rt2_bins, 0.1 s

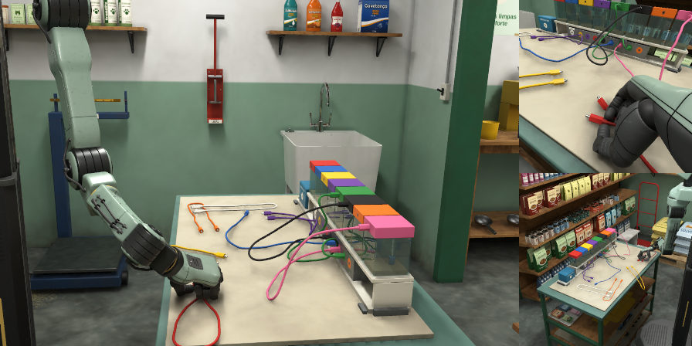R 329 -328 10, 8 46 -88, 100 -7 6, 3, tips 24 40 128, 24 72 130, 8 53 90, -13 49 80. Base. Camera 31 -1440 595, 37 90 -24, 93 -37 2

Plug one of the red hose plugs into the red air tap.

0 128 127 129 128 128 128 255 128 129 128 128 126 128 128 128 128 128 128 128 128 128 128
